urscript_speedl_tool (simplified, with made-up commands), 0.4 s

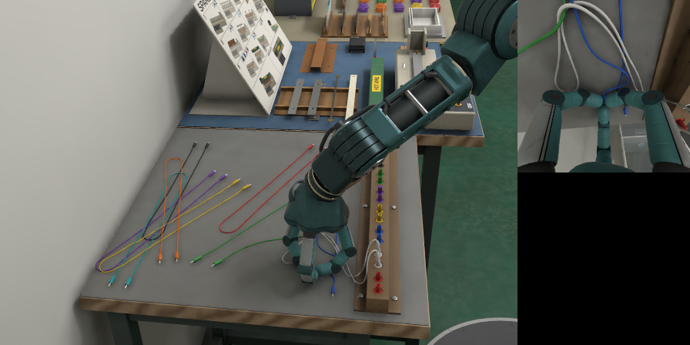R 48 678 745, -7 97 -21, 66 -12 -74, 6, tips 0 -11 136, 9 5 136, -10 6 136. Base. Camera 677, -3 54 84, 100 6 0

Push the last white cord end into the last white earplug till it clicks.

speedl(in_tool([0.000, 0.000, 0.000, 0.00, 0.00, 0.00]), a=5)
rq_move(249)
set_thumb([0.000, -0.007, -0.001])
set_index([0.004, 0.000, -0.001])
set_middle([0.012, -0.007, 0.000])
set_base([0.000, 0.000, 0.000])
